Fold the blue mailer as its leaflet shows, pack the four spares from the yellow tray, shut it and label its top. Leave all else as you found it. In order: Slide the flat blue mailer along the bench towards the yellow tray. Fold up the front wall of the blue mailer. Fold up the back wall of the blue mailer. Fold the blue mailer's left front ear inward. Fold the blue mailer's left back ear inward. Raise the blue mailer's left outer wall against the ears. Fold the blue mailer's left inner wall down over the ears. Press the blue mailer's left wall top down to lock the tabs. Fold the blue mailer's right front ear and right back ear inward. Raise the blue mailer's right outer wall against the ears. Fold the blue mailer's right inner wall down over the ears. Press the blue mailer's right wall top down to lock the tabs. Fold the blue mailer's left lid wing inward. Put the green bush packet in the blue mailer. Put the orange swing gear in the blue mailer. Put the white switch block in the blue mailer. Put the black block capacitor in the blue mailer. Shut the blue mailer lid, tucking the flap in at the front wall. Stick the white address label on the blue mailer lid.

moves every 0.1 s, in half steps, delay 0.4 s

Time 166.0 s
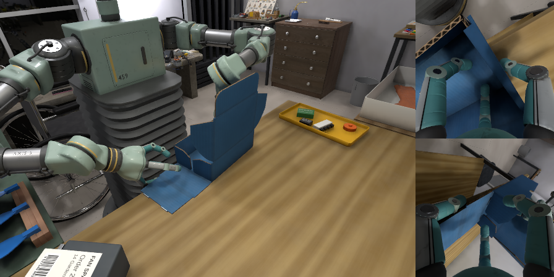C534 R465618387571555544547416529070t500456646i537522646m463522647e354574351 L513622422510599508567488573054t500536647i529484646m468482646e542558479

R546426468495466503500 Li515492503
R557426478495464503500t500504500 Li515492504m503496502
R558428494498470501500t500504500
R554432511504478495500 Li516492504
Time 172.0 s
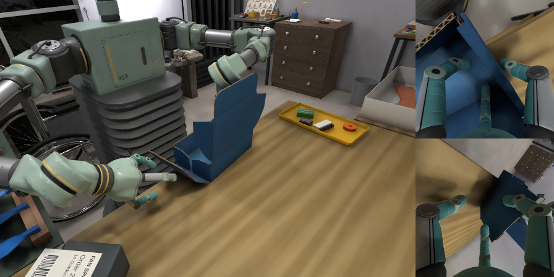C534 R466610367552559562538419545070t500457647i537522646m463521646e368570348 L513622422509599508568488573056t500536646i531482646m468484647e542558479

R548480562498500501500 Lm500495500
R542484552488500510500
R537490548473500522500m499504501
R532498539459500533500i501505502 Li523484502
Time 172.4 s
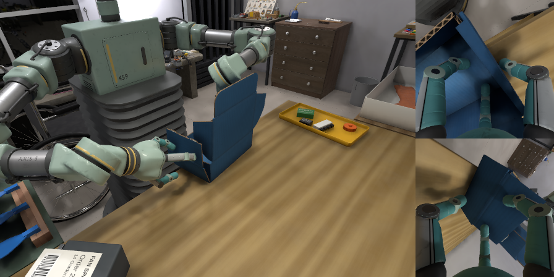C534 R479605382555551566533414539069t500457647i537521646m463520646e376573348 L513622422509599508567488573056t500536646i532482646m469483647e542558479

R524504530448500542500m498504501 Li522484502
R519510523443500545500m498504501
R516514518442500546500 Lm498497501
R515516516443500545500 Lt500499500i521484503
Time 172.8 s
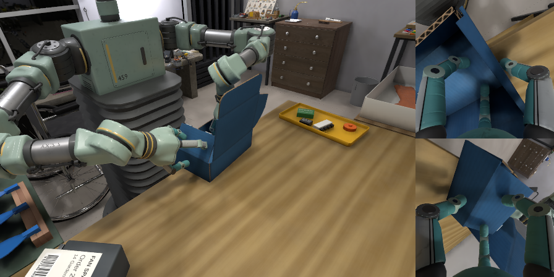C534 R484604389550562560540422548069t500457647i537521646m464520646e385567347 L513622423508599509567488573057t500537647i533483646m469482646e542558479

R510514512454500536500 Li520484503
R507510507470500524500m498500500 Lt500498500
Ri500500499 Li520484503m498498502
R501502497i500499499m498499500 Lt500499500
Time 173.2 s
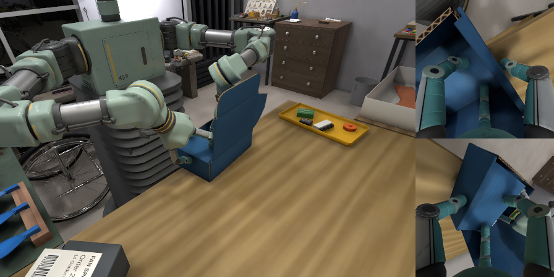C534 R487606392531587538556451567071t500457647i537523647m463523647e402551348 L513622423508599508567488573057t500536647i533482646m469481646e542558479

Li519485503
hold
Rt500501499i500499500m498498500
R499502498499502503500i497497500m502496500 Li518485503m498499501
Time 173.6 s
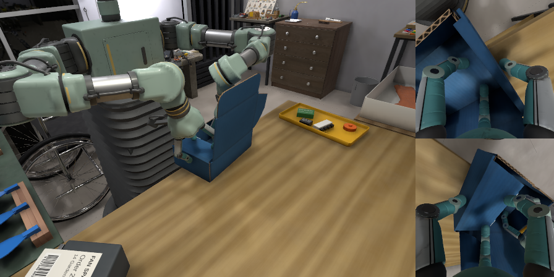C534 R487607392522594527560465572072t500457647i538523647m463523647e409545351 L513622423508599508568488573057t500536647i533482646m469481646e542558479

R498510497494502506500i490494500m510492500
R497516495491502508500t500500501i490494500 Lm497499501
R497522495486500511500t500499501i490494500m510493500 Li517485503
R498526497484500512500t500505500i498498499m503497498
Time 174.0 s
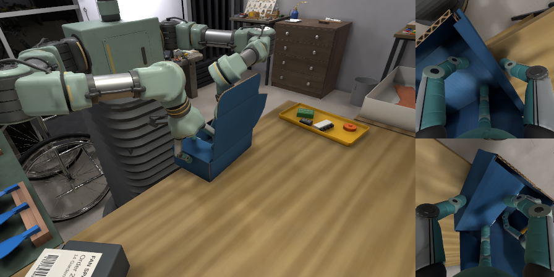C534 R487607392522594526560466572071t500457646i537522646m463523647e410545351 L513622423509599508568488573057t500536647i533482646m469481647e542558479

R496526498485500514500t500508499i498499499m502498498 Lm497500501
R496528498485500514500t500508499i498498499m502498498 Li517485504
R498528497484500515500 Li516485504
R498530497484500515500t500503500i498498500m502498500
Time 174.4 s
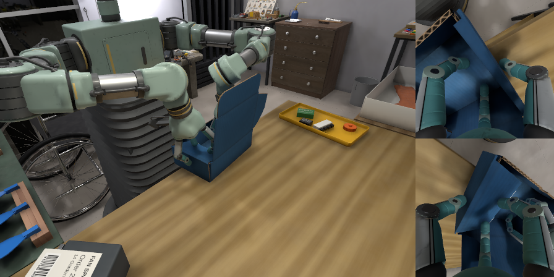C534 R487611392517597519562474574054t500459647i528517646m472517646e413544352 L513622423509599508568488573057t500536647i532482646m469481647e542558479

R498530497482500516500i498498500m502498500 Lm498500501
R498528497484500515500t500502500i498498500
R498528497482500516500t500502500i498498500m501498500
R498526497482500513500t500502500i498498500m501498500
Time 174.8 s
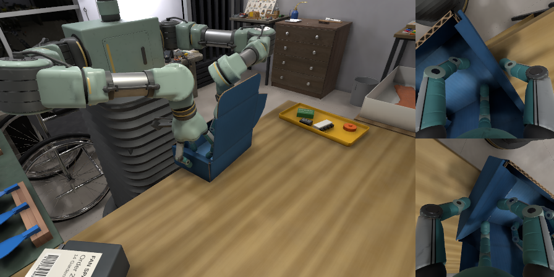C534 R486615391510599512563484576048t500465646i526516646m474516645e418542355 L513622423508599508568488572057t500536647i532482647m468481647e542558479

R498518497488500510500t500502500m501498500 Lt500500499
Rt500502500i498498500m501498500 Li516484503m499501501
R499502498t500502500m502498500
Rt500502500i498498500 Lt500499500
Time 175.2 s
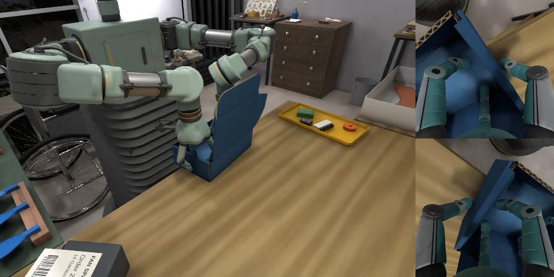C534 R486619390502600503564496577043t500468646i524515646m476515645e424541358 L513622423508599508568488572057t500536647i532482647m468481647e542558479

R500498500500500500500t500502500m502498500 L500498500500500500500
Rt500502500i497498499m502497500
Rt500502500
Ri498498499 Li511489501m501500500
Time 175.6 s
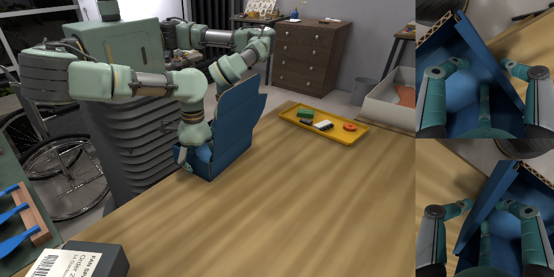C534 R486620390500600500564500577040t500470646i523514646m478514645e426541359 L513622423508599508568488572057t500536646i532482647m468481647e542558479

R497498502i499499500 Lt500501500i508493500m501500499
Rm500498500 Li504496500
R496500500t500502500i501500501m500499500 L493512504502500496500i501499499
R496500500t500501500i502501501m499499500 L493522507503500493500i498502500
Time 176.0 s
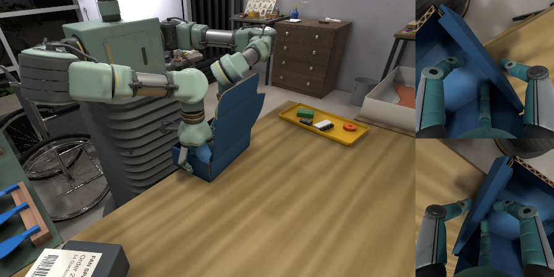C534 R486620390500600500564500577037t500470647i521512645m479514646e426541359 L513621423507599508568489572065t500535646i541473649m468482648e543557479

R494502499 L494524509i496504500
L498522508503498493500i495505500
R497502499 L500522507i494506501
Ri502501500m499499500 Li494507501
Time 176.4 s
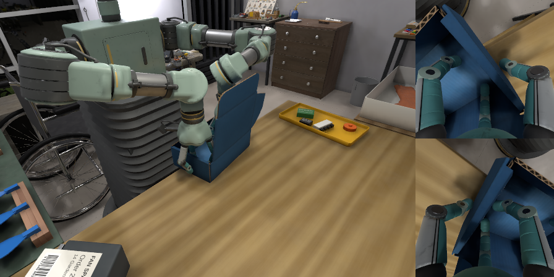C534 R486620390500600500564500577037t500470647i521512646m478514646e426541359 L513622423507599508568489572065t500536646i541472648m469482647e542557479

Li493509501
Li492510501
R500498500t500505498i494496498m507495498 Li491511501
R499498498504500500500t500517493i480488490m520487490 Li490513501
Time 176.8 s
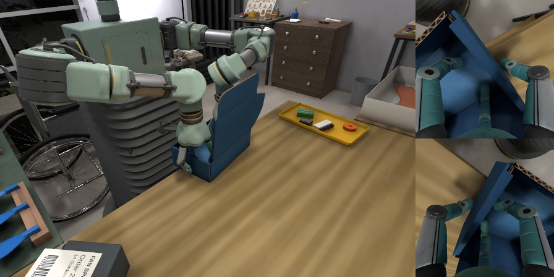C534 R485621390500600500564500577039t500470647i523513646m477515646e426541359 L512622423507599509568489573063t500536646i538474646m468483646e542558478

R498496497505500497500t500528487i467481479m533479478 Li489514500m501498500
R497496495507502496500t500532482i466479473m535477472 Lt500499501i488515500
R494494494507500496500t500531482i477480481m522480481 Li488515500m501498501
R496492498508500495500t500529482i477485481m519485486 Lt500497500i490511500m500497501
R495490496508500495500t500525485m522488483 Lt500495500
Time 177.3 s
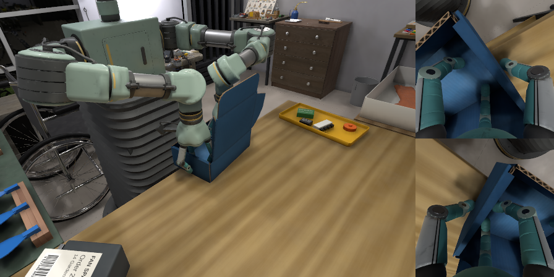C534 R485621389501600502564498577013t500477645i506508639m494508639e425542358 L512622423507599509568489573061t500538646i535477647m469483646e542558478

R495492496507500493500i477487481m523487481 Lt500495499i496503500
R495492496506500494500t500525485i476486479m524485478 Lt500495499i499501501m498497502
Ri475485478m525484477 Li501498501
Rt500525485m525483476 Li503496501m497498503
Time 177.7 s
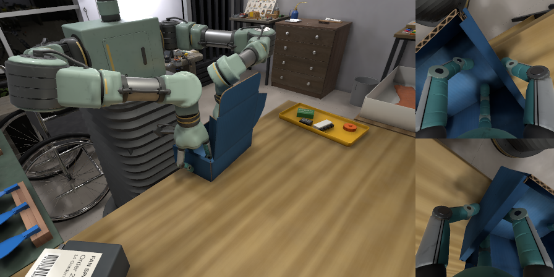C534 R484620389504600506564492577003t500484643i505504639m495504639e421543356 L512622423509599508567488573050t500538647i525490646m470482645e542558478

Rm526483475 Lt500496499i505495502
Ri475484477m526482474 Lt500495499i506493502
Rt500525484m527482474 Li507492502m496499503
R499494498m527482473 Li508491502m495499503
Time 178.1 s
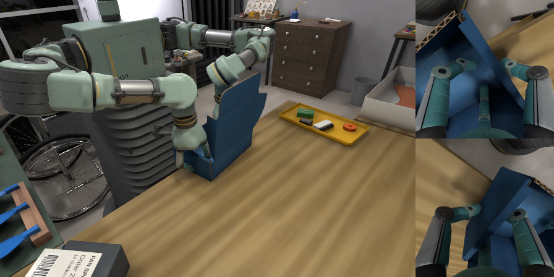C534 R484620389507599508563490577003t500485643i505504640m495505640e419544355 L513622423510599508567487573049t500537647i525490645m471481645e542558478

R508494486 L507512496t500496499i509489502m494499504
R522494472500498500500 L519504481i509489503m494500504
R534496457m527482472 L532502465504498500500i508490502
R542496450 L541504453504496500500i507491502m492501503
R542496447502496499500t500525485 L545504448504494500500
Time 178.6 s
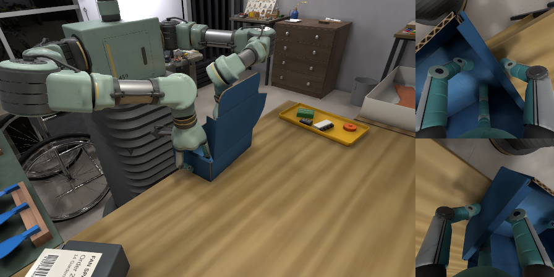C534 R485620387507599508564490577003t500485644i505504640m495504640e419544355 L513622423510599508567488573052t500535647i529485646m471480646e542558478

R544496446 L544506446t500498499i505495501m492502501
R542496447500496500500m527482471 L544506446502496499500i503497501m493501501
R545496448500496500500 L544506446502496499500t500499500
R543496449500496500500m527482471 L544506446501496497500i501499501
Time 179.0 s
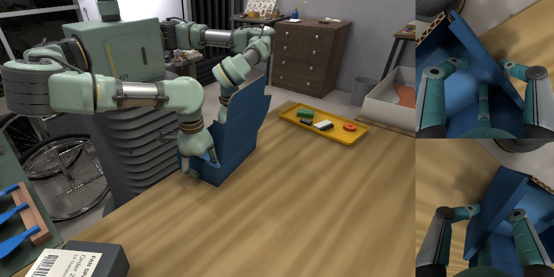C534 R490620380506599508563490577003t500484644i505504640m495504640e421544356 L518622416509599509566487574057t500534646i533479647m470481648e541556475

R545496448500496500500 L544506446501496497500t500499500i500500501m498499501
R542496450 L538506452501496497500t500500499i499500500m499498500
R538496455500496500500m527481470 L530506465502496499500i498500501m500498500
R526496467 L518506479i497500501m501497500
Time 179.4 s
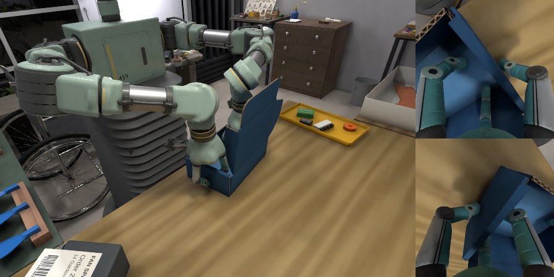C534 R498620370506599509560490579003t500484644i505504640m495504640e425546358 L526622406509599509565487575060t500535647i535479647m465484648e538556469

Lt500499500i497501501
Rm527481469 Li496502500m502497499
L501506502501500497500i496503500m503497499
Li496504500m503497499
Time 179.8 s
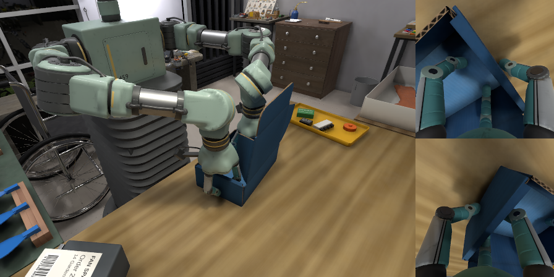C534 R504620363506599509559489580003t500484644i505504640m495504640e431547361 L531622400508599510563487577060t500535646i534479647m465483648e535555464

Rt501525486 L501504502i496504500m502499500
Rt500517491i482489486m520486481 L499506503t500500501i496505500m501501500
R498494501t500504498i495497497m505496496 L498512504
R495492503t500499500i501500500m499500500 L498516504i496505500m501502500
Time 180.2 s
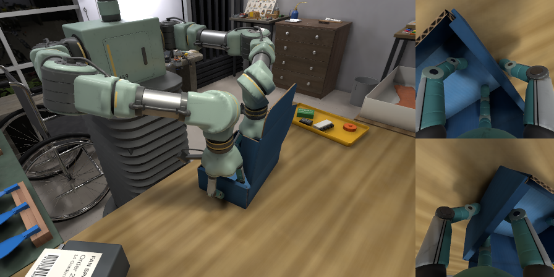C534 R504620363506599509559490580003t500484644i505504640m495504640e432547362 L531622400508599510563487576059t500535646i533479647m468481647e535556464

R481492512498496501500t500498500i502501500m498501500
R469486522495492503500t500498500 L500514507
R462468529495490503500t500499499 Li499500500m501501500
R460448530 Lt500499499
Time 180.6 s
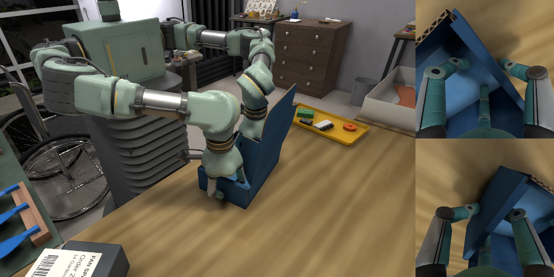C534 R504620363506599509559490580007t500482645i506505641m494505641e432547362 L530622400509599510563487576055t500536647i530484646m468481646e535556463

R464426525t500501500 Li500499501
R467418516t500502500i501499499m501499499 Li500498501m501502501
R472432497
R477458482 Li501497501
